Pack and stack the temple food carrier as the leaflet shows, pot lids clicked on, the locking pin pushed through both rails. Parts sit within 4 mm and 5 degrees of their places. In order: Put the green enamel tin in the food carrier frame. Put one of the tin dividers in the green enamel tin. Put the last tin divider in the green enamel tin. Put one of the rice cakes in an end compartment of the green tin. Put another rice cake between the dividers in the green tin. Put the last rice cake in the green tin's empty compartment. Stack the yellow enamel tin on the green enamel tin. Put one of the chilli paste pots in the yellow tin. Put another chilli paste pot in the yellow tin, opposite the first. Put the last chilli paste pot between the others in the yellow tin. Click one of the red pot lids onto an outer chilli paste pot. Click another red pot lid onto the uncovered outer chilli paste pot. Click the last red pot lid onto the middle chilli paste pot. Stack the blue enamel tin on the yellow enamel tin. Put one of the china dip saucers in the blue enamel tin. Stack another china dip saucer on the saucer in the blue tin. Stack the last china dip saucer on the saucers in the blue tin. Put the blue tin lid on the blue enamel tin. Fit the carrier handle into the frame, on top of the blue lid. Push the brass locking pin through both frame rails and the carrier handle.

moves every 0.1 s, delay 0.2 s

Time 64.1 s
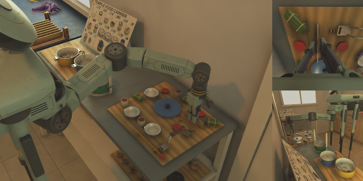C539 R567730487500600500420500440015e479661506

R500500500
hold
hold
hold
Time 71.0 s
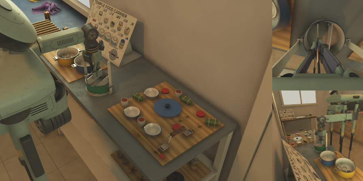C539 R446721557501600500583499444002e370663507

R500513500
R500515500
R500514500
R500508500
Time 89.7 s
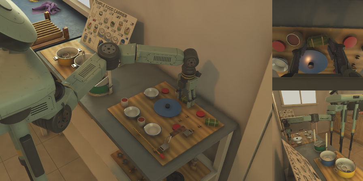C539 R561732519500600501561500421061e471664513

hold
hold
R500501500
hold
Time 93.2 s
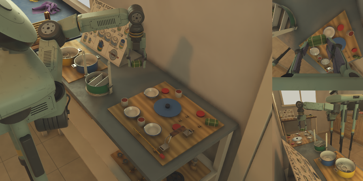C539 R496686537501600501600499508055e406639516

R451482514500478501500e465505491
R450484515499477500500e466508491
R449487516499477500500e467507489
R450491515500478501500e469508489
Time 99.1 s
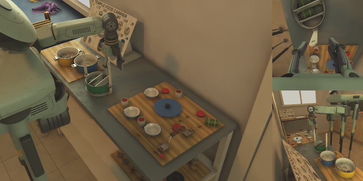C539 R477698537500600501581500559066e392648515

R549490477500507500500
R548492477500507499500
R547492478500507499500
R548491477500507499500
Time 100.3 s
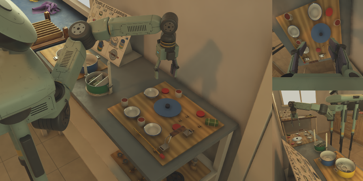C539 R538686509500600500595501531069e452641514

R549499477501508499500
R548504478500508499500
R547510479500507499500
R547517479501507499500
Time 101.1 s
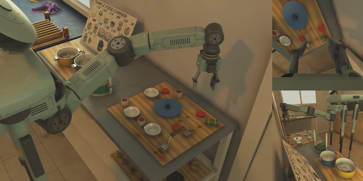C539 R578692490500600500599501511070e491651490

R516549494
R510549497
R505540499500501499500
R502530500
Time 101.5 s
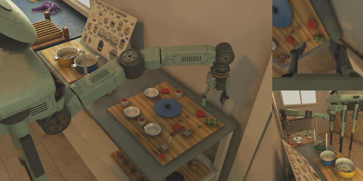C539 R587712486500600500600500506073e497661487

R500515500
R500506500
hold
hold
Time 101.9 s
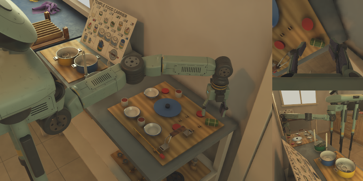C539 R587722486500600500600500505073e497665488

R500507499500503500500
R501514499500507500500
R501519499500506500500
R500518499500503500500
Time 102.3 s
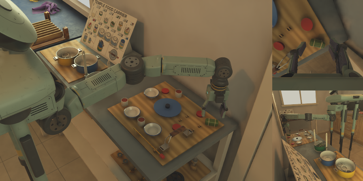C539 R588725486500600500600500500073e497666488

R500515500
R500512500
R500507500
hold
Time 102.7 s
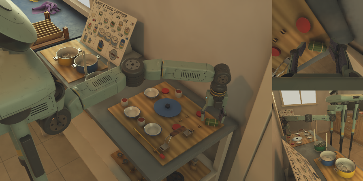C539 R588732486500600500600500498073e497669489

R500500500
R500500500500500500482
hold
hold
hold
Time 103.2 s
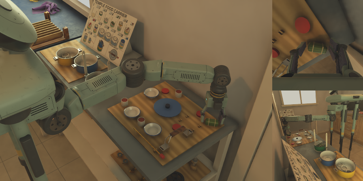C539 R588732486500600500600500498069e497670489

hold
hold
hold
hold
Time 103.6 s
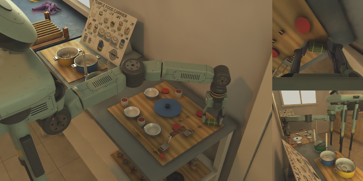C539 R588732486500600500600500498057e497669489

hold
hold
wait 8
R500492500
R499482500
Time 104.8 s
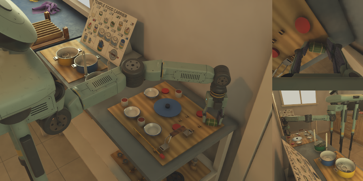C539 R588732486500600500600500498055e497669489

R496474502500499500500
R490472505500497500500
R480470511500495500500
R469470516500492500500
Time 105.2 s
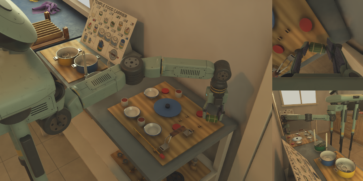C539 R586723487500600500600500500055e495664491

R461472520500490500500
R456475522499489501500
R454478522499488501500
R453480524499487501500
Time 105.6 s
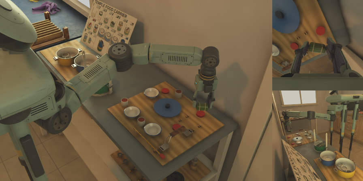C539 R570711494501600501599499513055e480656504

R453481523499488501500e455488524
R453482524500488501500e455490521
R452484524500487501500e454489518
R451484524499487501500
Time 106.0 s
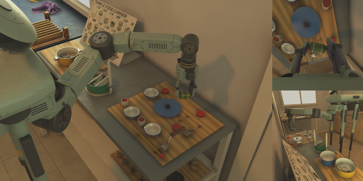C539 R550703504501600501595499531055e460650514

R451484525499487501500
R451485525499487501500
R451485525500487501500
R451484524500487501500
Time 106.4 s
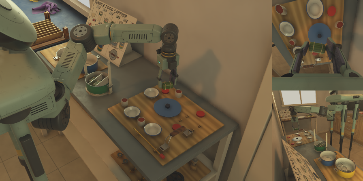C539 R530697514501600501588499548055e440645519

R452484524499488500500
R450484525499487500500
R450485525500487501500
R452485524500487501500
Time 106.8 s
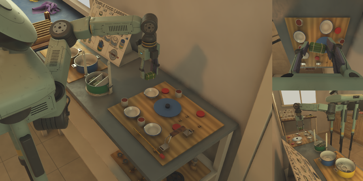C539 R509690524501600501577499563055e419641519

R453485524499487501500e461498492
R452485524499488501500
R451486525500488501500
R451487525500487500500e465510493
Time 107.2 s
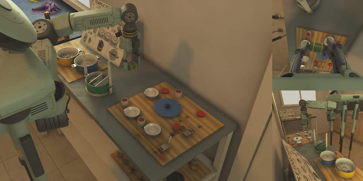C539 R489684534500600500565500576055e402639515

R451488525500487500500e467514494
R452491525500487501500e470508491
R456494522500488501500
R463498518500490501500
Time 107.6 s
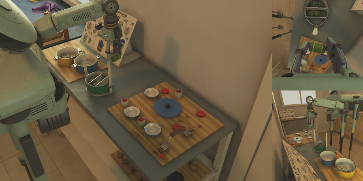C539 R468679544500600500549499587055e387642511

R474505513500493501500e485497490
R484509508500496500500e490497492
R492507504
hold
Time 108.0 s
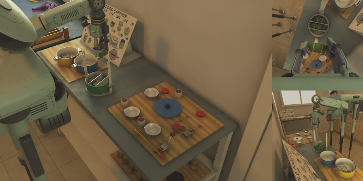C539 R456680550500600500539500592055e380642506

hold
R501499500500500501500
hold
R500500500
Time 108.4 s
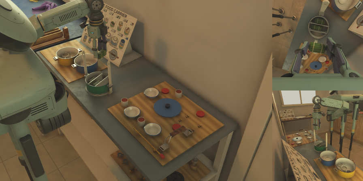C539 R455681550500600500539500592055e379642506

hold
hold
R500511500
R500524500
R500536500
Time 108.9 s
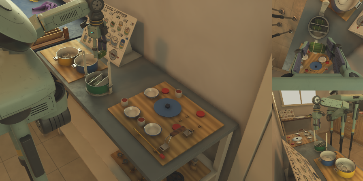C539 R455681550500600500539500592055e379642506

R500542500
R500546500500500499500
R500548501
R500547500e492525504
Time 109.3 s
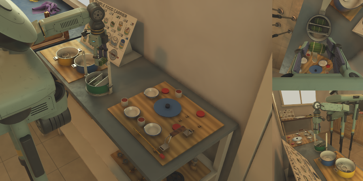C539 R455697550499600500539500592055e376650508

R500543500
R500536500
R500526500
R500514500
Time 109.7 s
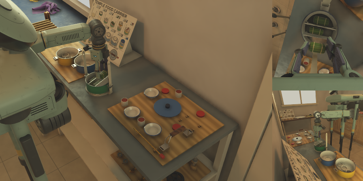C539 R455716550500600500539500592055e374659509

hold
hold
hold
R500503499
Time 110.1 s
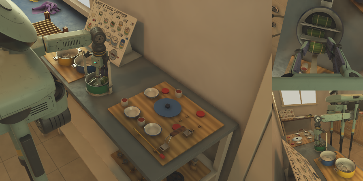C539 R455721550500600500539500592055e374660510

R500506499
R500509500
R500509500
R500511500
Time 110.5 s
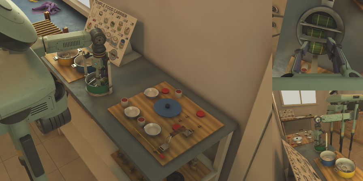C539 R455723550500600500539500592055e374661510

R500513500
R500514500
R500514500
R500508500500501499500
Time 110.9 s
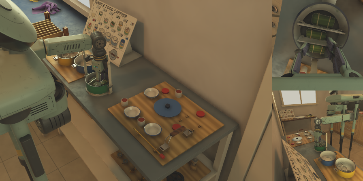C539 R455729550500600500539500592055e374664510

hold
R500500500500500500500
hold
R500500500500500500508
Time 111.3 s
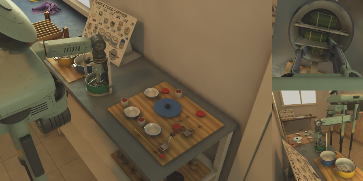C539 R455731550501600500539500592055e374665510

hold
hold
hold
hold
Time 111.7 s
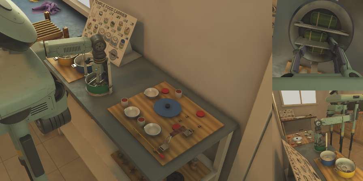C539 R455731550501600500539500592063e374665510

hold
R500490500
R500480500500500500504
R498477501502501499500
R496481502505503498509
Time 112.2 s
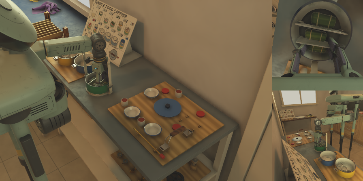C539 R455727550501600500539500592064e374663510

R494487503508505498500
R494492504510506497507
R493495504510506497500
R493496504511507497510e483505487
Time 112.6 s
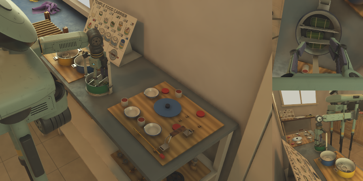C539 R453721551504599510545489589076e369660506

R493496504511506497500
R494498505510505498517
R497505506507504498500
R499513506504503499511
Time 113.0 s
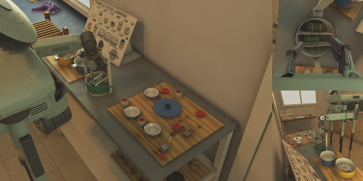C539 R450719553509596525551474582089e362662500

R501516504
R501514502501500500500
R502509502
R502506503
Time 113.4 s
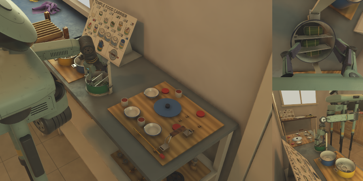C539 R450725555511595528553470579100e361665500

R502504504
R503502504
R503501504
R503500504
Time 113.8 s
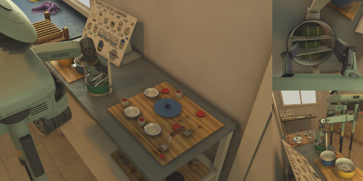C539 R451727556511595528553470579100e362666501

hold
hold
R499499499
R499499498
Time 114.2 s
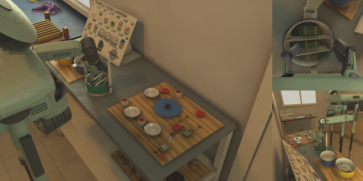C539 R452727557511595528553470579100e363666502

R499499498
hold
hold
hold
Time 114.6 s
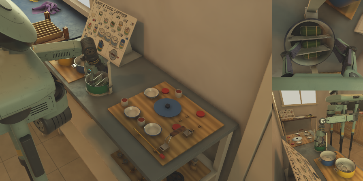C539 R452726557511595529553470579100e363666502

R500490500
R500479500
R500471500499500501500
R500467500496500501500
R499459500494500502500
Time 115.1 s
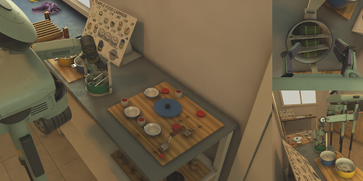C539 R452720556511595528553470579100e363662501

R498451501492500503497
R496447504490498504500
R492447508489496504489
R485453514490493503500
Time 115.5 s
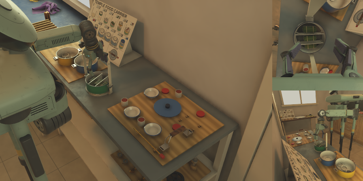C539 R451702557508598519554480582098e368652503

R478458521491489503482
R470472529492484502500
R465487535494482502477
R462502538496481502500
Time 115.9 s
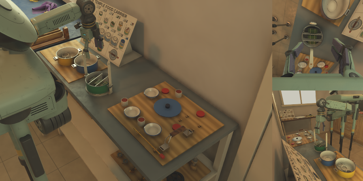C539 R444683564502600506543494590082e375643504

R462512538498481501480
R463520536499481501500
R464524536500481501481
R466527536501482501500
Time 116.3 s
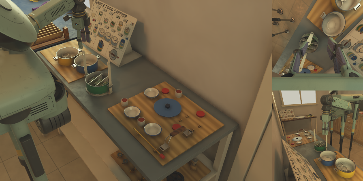C539 R428684579501600500517500598055e378645507

R465530536501483501484
R467532533501484501500
R468535532501484501485
R473539528502486501500
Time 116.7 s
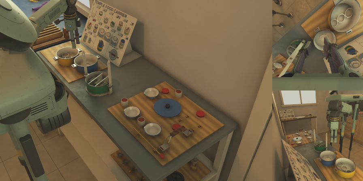C539 R413695593500600499492501600033e382652512

R476542524501488501497
R484538516501492501500
R492529508501496501500
R497517503
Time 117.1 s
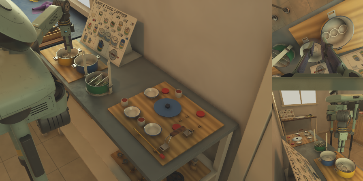C539 R403710604500600499473501596020e386661516

hold
hold
hold
R500510500
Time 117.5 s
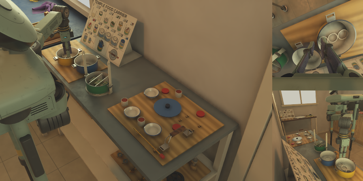C539 R401716605500600500471500596020e385663517

R499520501501500500500
R499526500
R500525500
R500522500
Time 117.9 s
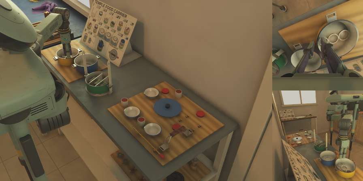C539 R401721605500600501471499596020e383666516

R499515501
R499508500
hold
hold
